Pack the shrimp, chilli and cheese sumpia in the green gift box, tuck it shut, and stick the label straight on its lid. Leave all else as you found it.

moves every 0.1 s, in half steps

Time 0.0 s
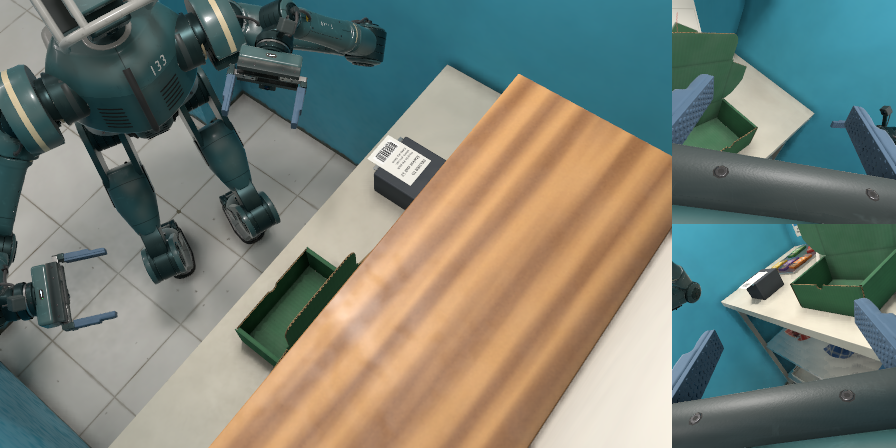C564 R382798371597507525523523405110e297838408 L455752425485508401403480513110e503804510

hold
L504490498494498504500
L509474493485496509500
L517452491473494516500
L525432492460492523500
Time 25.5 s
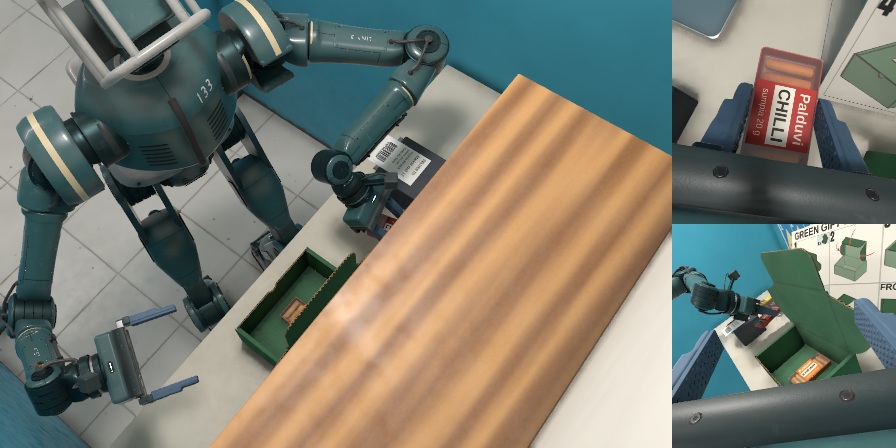C564 R427773333593507536534523409110e338814360 L514821403557577473458500409051e531772475

L405492485500514502500
L410486453502514500500e484500401
L416484428502514500500e475472382
L423482418500514500500e467448384
L429482417500512502500e460460397
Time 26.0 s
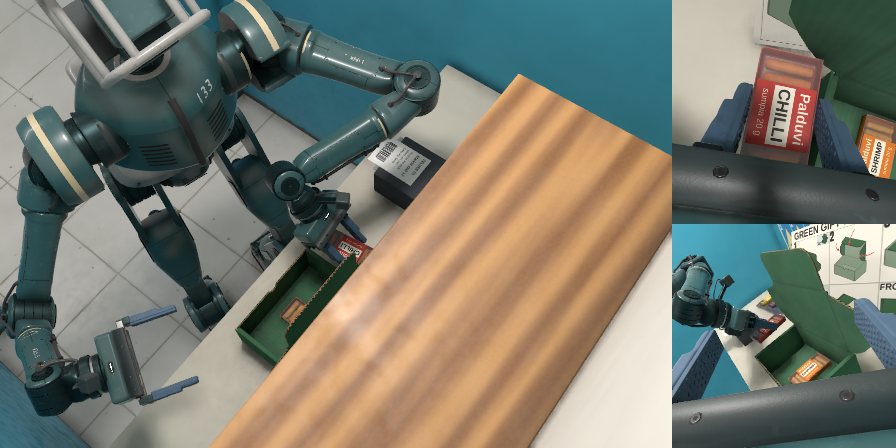C564 R427774333593507536534523409110e338814360 L492817388554577466447500415051e526768451

L433482417500512502500e455480409
L433482415500512502500e451488416
L433484415498512500500
L435502419498512500500
L442522428500510500500
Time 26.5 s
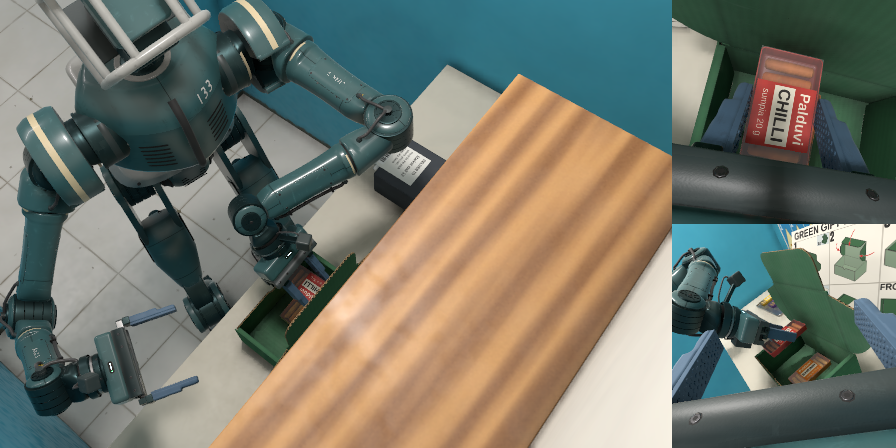C564 R427773333593507536534523409110e338814360 L475815367550578462439500421051e512765429

L460542453500508500500
L482548477
L496534494
L500514498
hold
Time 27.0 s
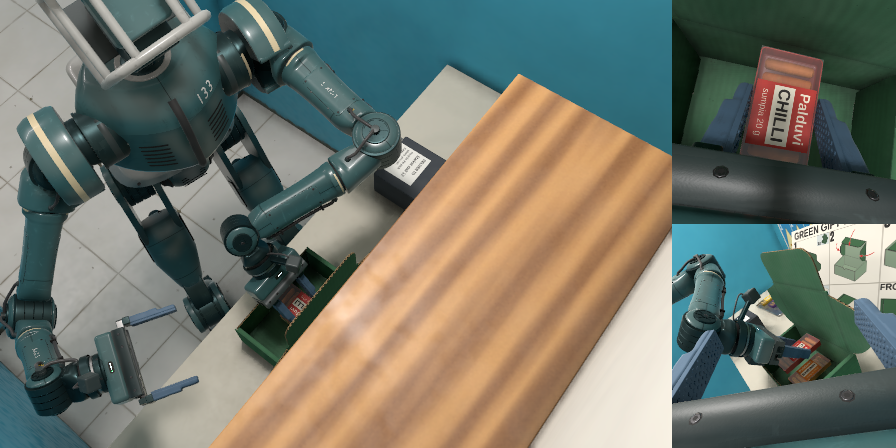C564 R427774333593507536534523409110e338814360 L471823362549578460437500423051e507770424

hold
L500524500
L500548498
L500558498
L500548498
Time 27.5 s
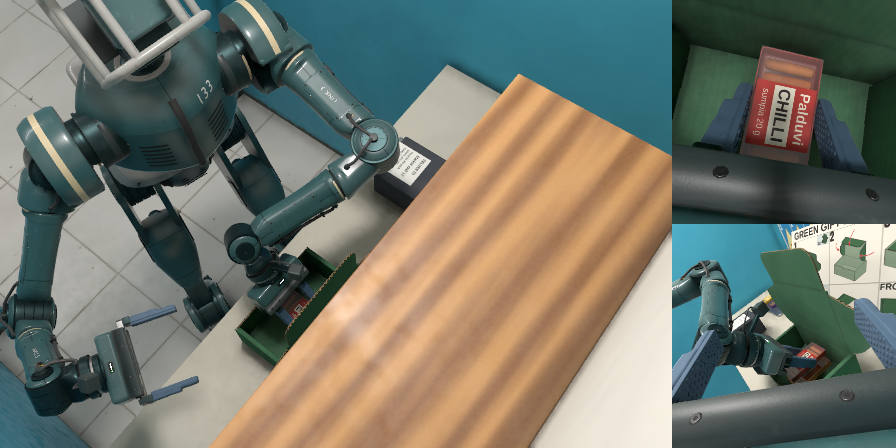C564 R427774333593507536534523409110e338814360 L471832362549578460437500423051e506774424

L500538500
L500526500500500500515
L500520500
hold
hold
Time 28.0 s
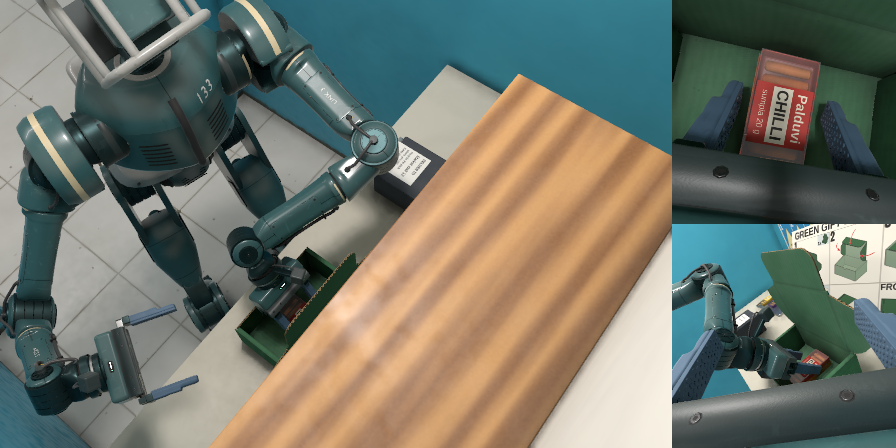C564 R427773334593507536534523409110e338814360 L470835362547579461436499423066e506776424

L504516500
hold
hold
L504490500
L504464500
L502432500e502460496
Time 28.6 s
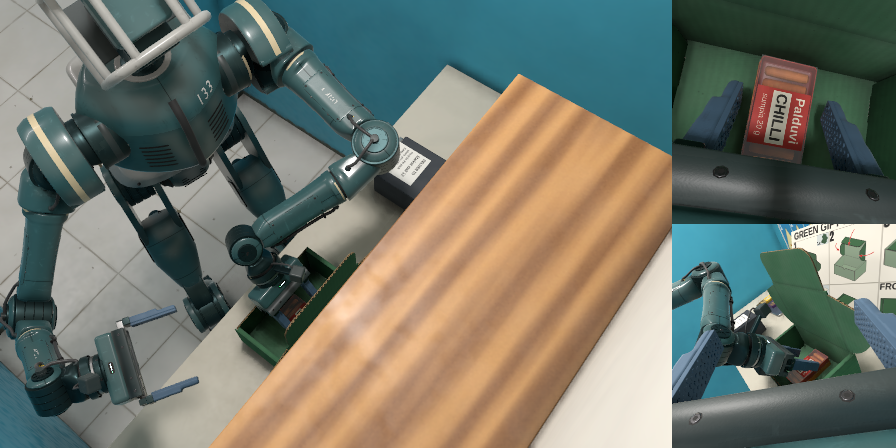C564 R427774333593507536534523409110e338814360 L471830362548579461437500423066e506775424

L498414504e504450498
L493410519e506450502
Re502502500 L495420537500500500495e513448511
L523448556e539456539
L558478568502500502500
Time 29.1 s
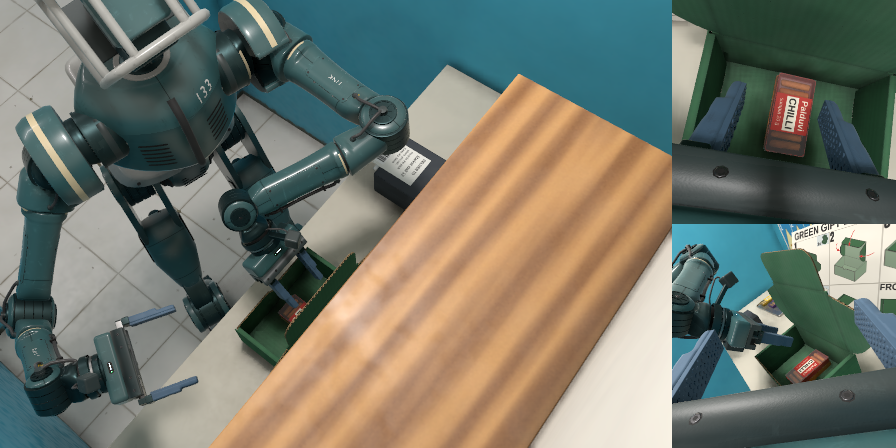C564 R427773333593507536534523409110e338814360 L473812371548578460436500423061e510762427

L580502572
L584508572502500502500
L582510570502502502500
L582508570502502502500
L584508570e542498623
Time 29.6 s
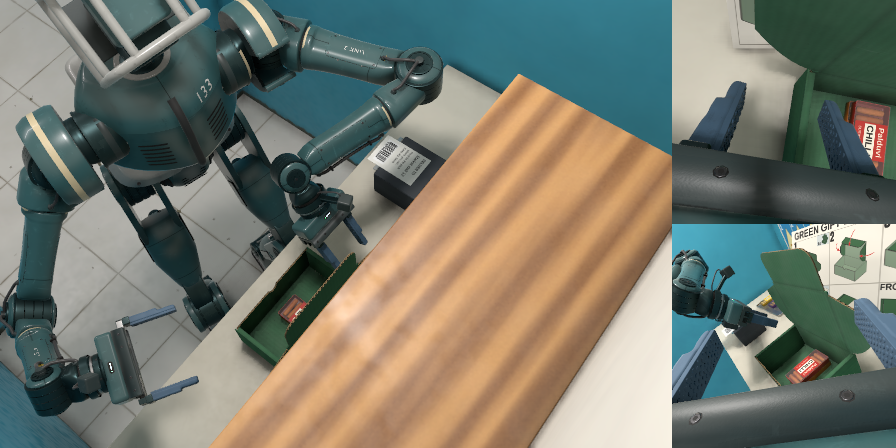C564 R427774333593507536534523409110e338814360 L495814389546580461435500424061e527762454

L584508568502502502500e528496624
L584508568e518500629
L584508568502500502500e509504634
L585510565502500502500e496506629
L587510561504502502500e486506622
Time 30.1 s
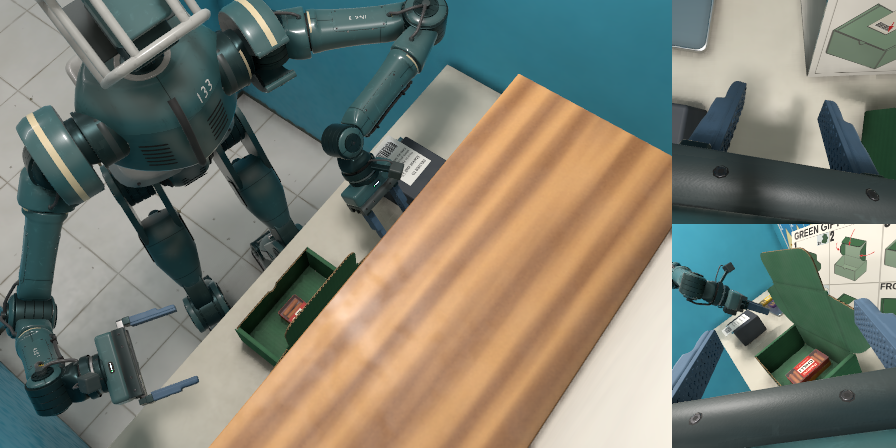C564 R427774333593507536534523409110e338814360 L517816406544581461434500425061e531763488

L587506557e479504612
L584506554e473504596
L586506551502500502500
L588508547
L590508545502502502500
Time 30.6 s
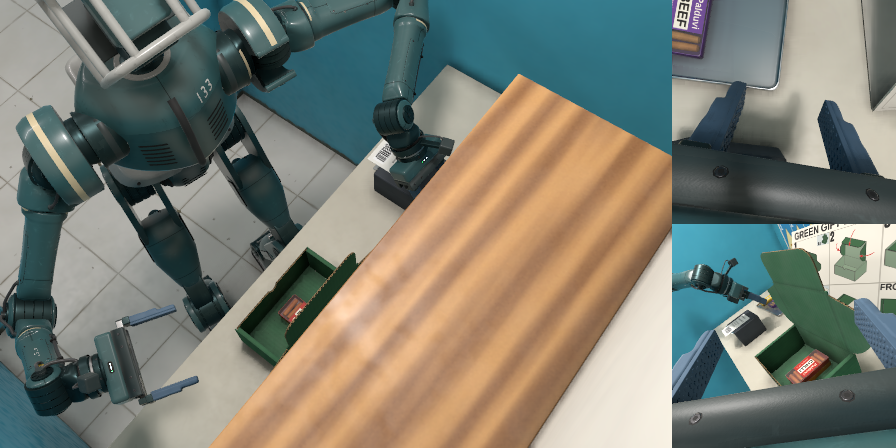C564 R427773333593507536534523409110e338814360 L540818419542582462433500425061e525764512

L588506545
L588506545
L588506543502500502500
L590508543502502502500
L588506541
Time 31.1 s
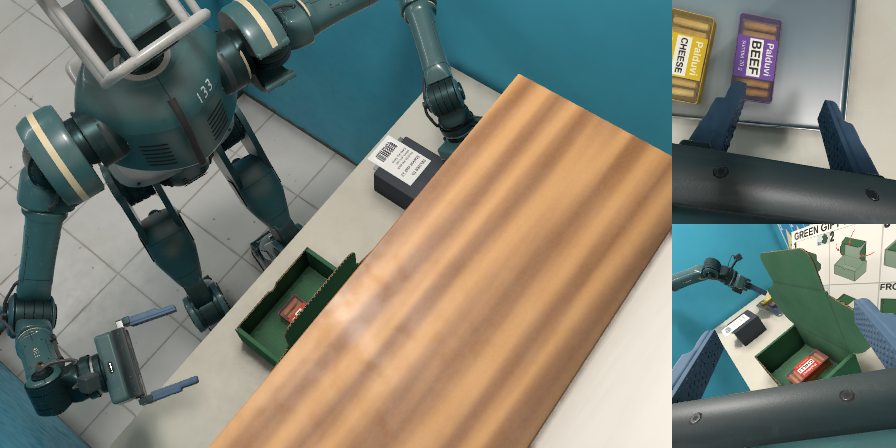C564 R427774333593507536534523409110e338814360 L563820430540584463432500427061e520764521

L588506543502502500500
L588506543502500502500
L586508543502500502500
L581506540
L567504531502502500500
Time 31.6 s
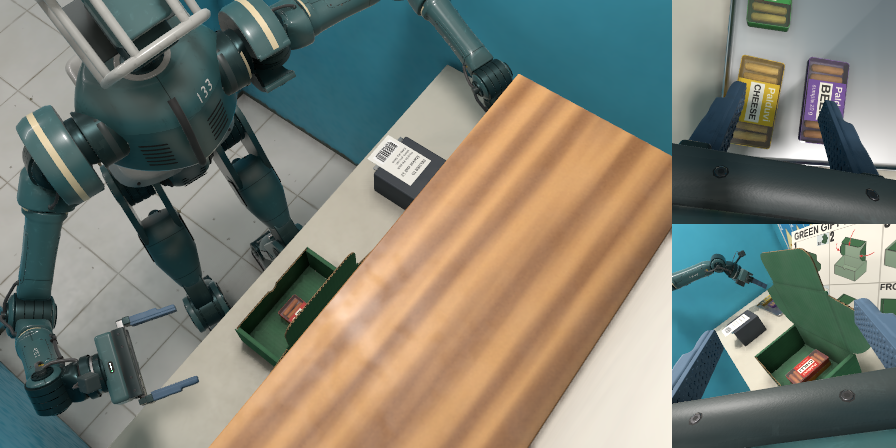C564 R427774333593507536534523409110e338814360 L586821440539585463432500427061e521764521

L550502524
L527502514
L508500505500500500500
hold
hold
hold
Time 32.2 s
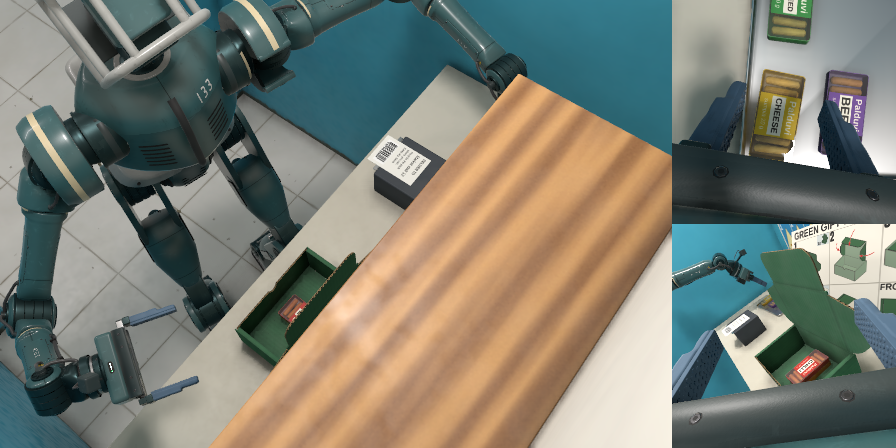C564 R427774333593507536534523409110e338814360 L590822442538585464431500428061e521764519

hold
L498524500500498500500
L496546500
L496556500500498500500
L498550500500498500500
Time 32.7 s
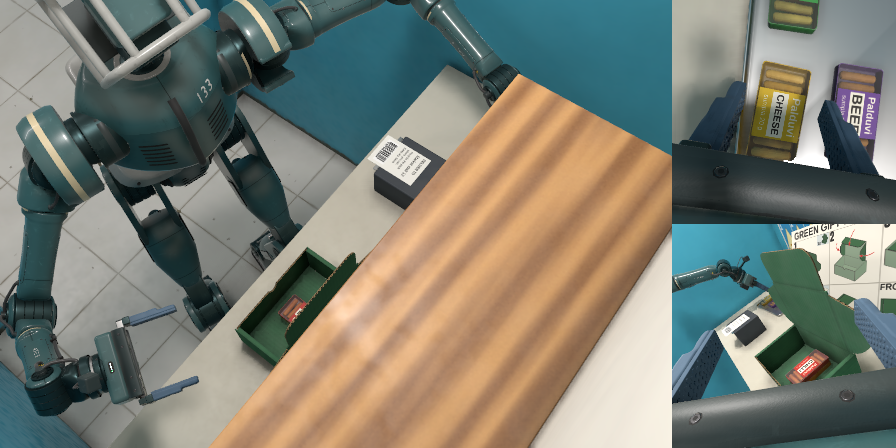C564 R427774333593507536534523409110e338814360 L590830442539585464432500427061e522765519

L498544500500498500500
L498538500
L498536500
L500532500
L500520500
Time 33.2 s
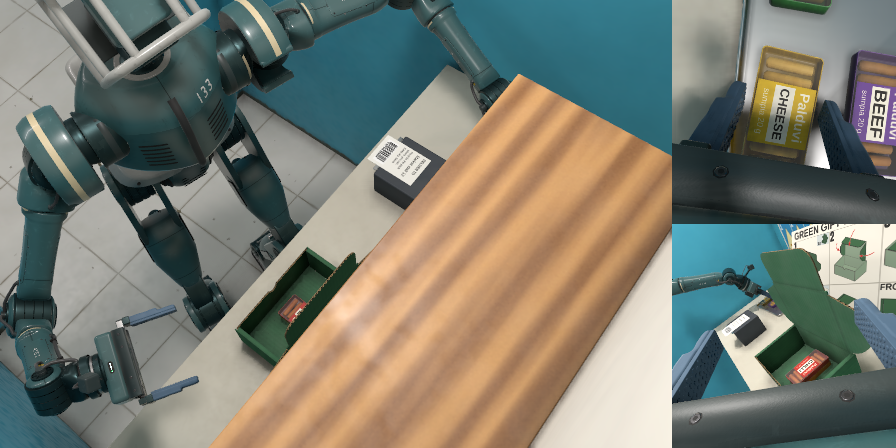C564 R427774333593507536534523409110e338814360 L590840442539585464433500426061e523766516

hold
hold
L500502500500500500487
hold
hold
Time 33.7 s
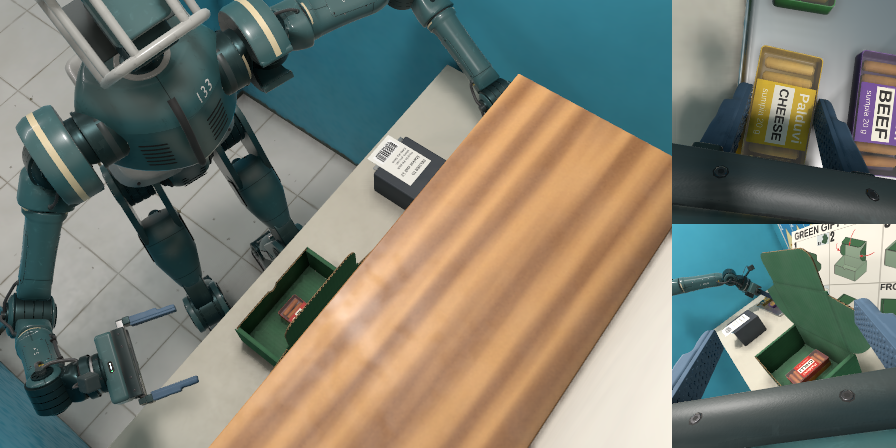C564 R427774333593507536534523409110e338814360 L590840443540585464433501426051e523767516

hold
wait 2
L498480498
L498454498
L500430500
L496422498
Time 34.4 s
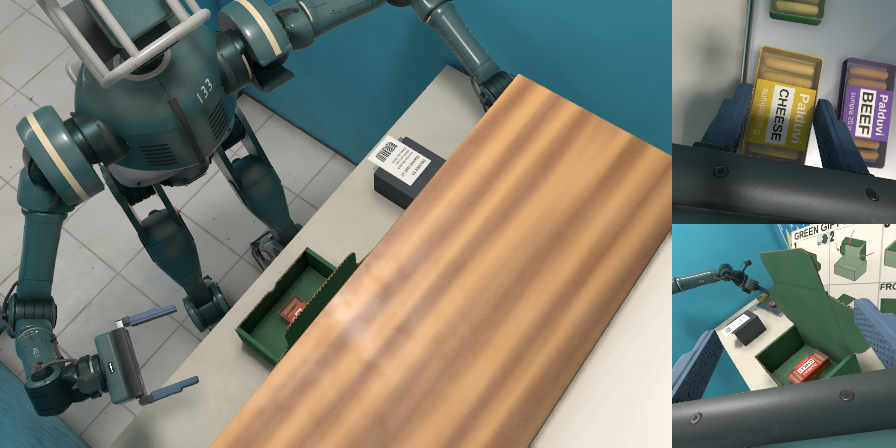C564 R427774333593507536534523409110e338814360 L589832442540585464433500426051e522766518

L471426486
L444436472
L419460462500498500500
L408482457
L404494453
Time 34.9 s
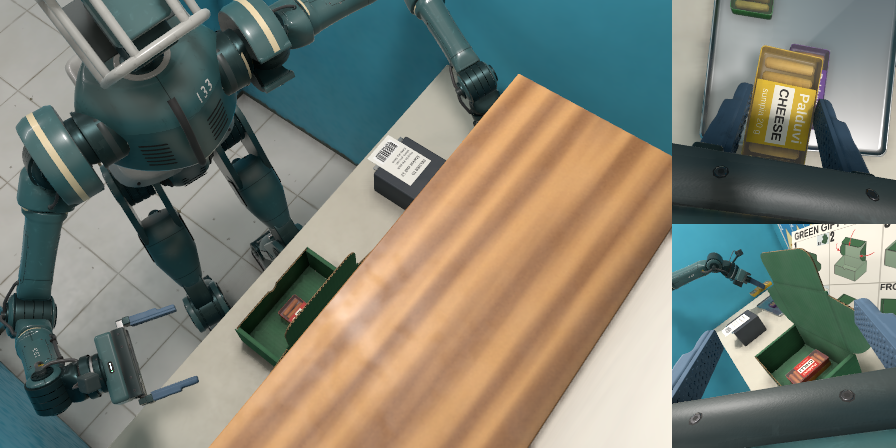C564 R427774333593507536534523409110e338814360 L574818435540584465433500426051e520764522

L402496452
L402496454500500502500
L404496453500498502500
L402496452
L402498452
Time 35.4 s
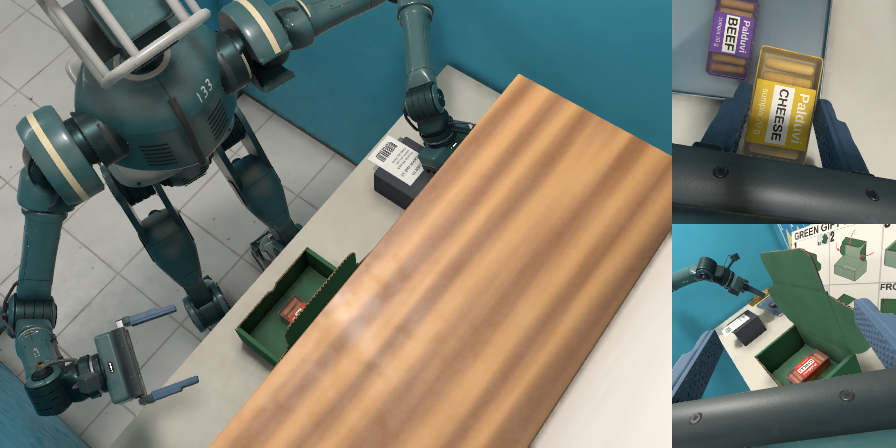C564 R427773333593507536534523409110e338814360 L548817424540585465434500425051e522765518

L402498454e526500450
L404496453e529498440
L402494454500498500500e530500425
L402496454e529502413
L404496449
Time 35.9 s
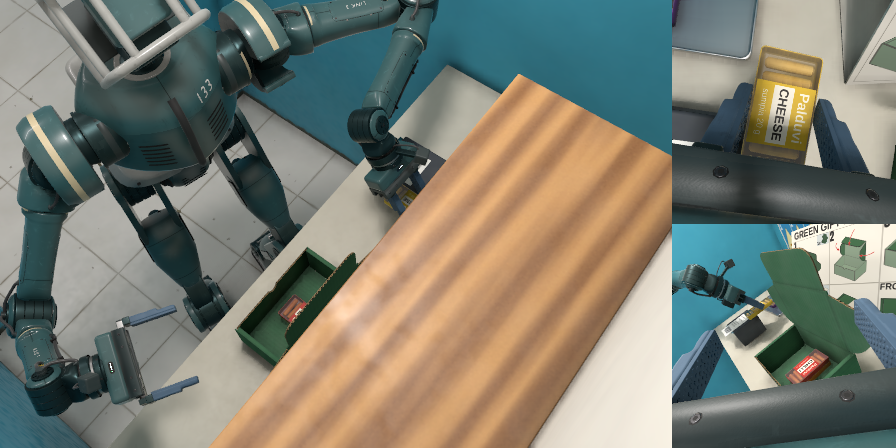C564 R427774333593507536534523409110e338814360 L522816412541585466435501424051e529765500

L405496445
L409496439500498502500
L413494435e502500369
L416492430e490494368
L422492426
